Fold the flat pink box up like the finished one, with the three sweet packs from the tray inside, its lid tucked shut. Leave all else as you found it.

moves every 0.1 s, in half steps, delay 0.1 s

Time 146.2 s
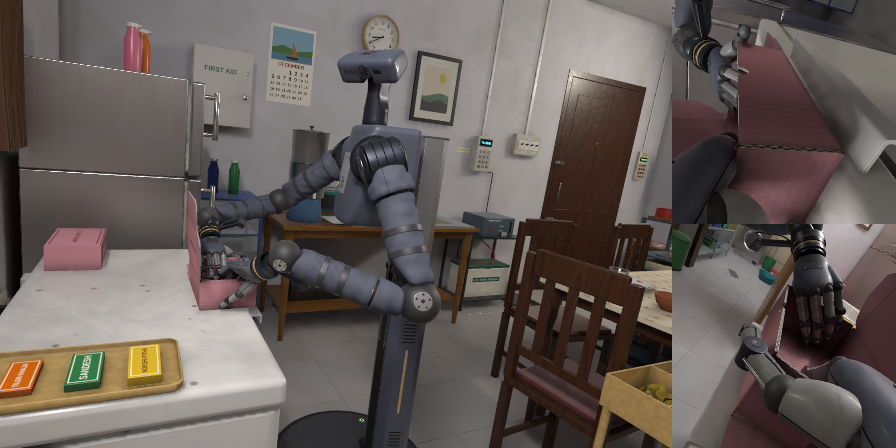C511 R427608551521595475529470409016t589575570i521606624m506606625r488607622l469603602e455560645 L441603501440578485538511408011t513465624i520436625m504441625r487436621l472440610e553582473

R501518497t499499502m493499501
R499518498m499496502
Rt500499502m504493502
hold
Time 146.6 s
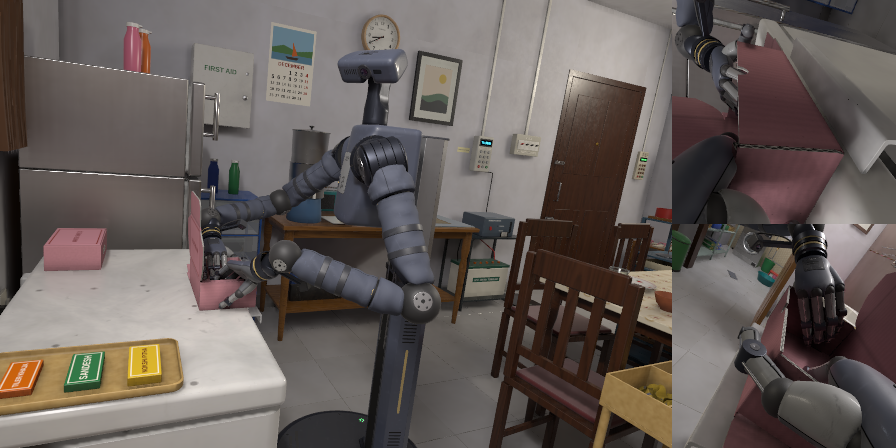C511 R428609551520594474529469410019t589574572i521606624m499610625r487607622l469603602e455561645 L441603501440578485538511408011t513465624i520436625m504441625r487436621l472440610e553582473

hold
hold
L500518496497498507500t503492498i500501500m500502499
L500510496497494507500t504480493i500507498m500505498r500501500l500502499
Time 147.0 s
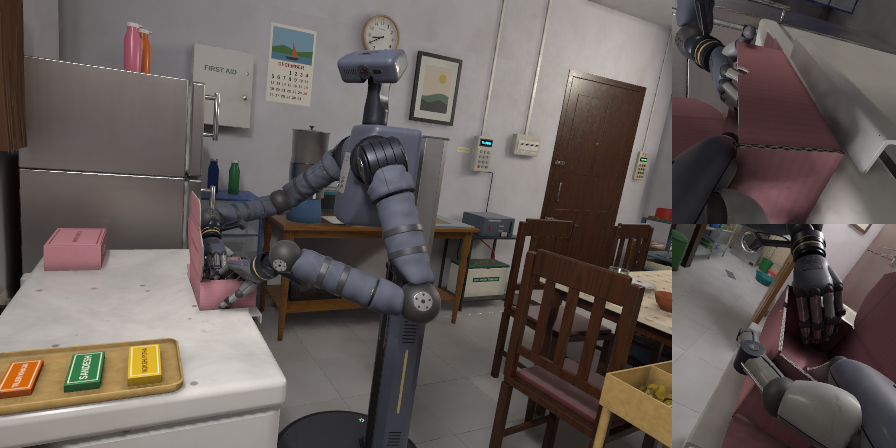C511 R428609551520594474529469409019t589573573i521606624m501609625r488607622l469603602e455561645 L442603501440578485538511408011t513465624i520436625m504441625r487436621l472440610e553582473

L498502494t506469485i500514495m500509496r500503499
L501496494t507464481i500515494m501512495r501504499l500504499
L500496496t506466482
Ll500505499
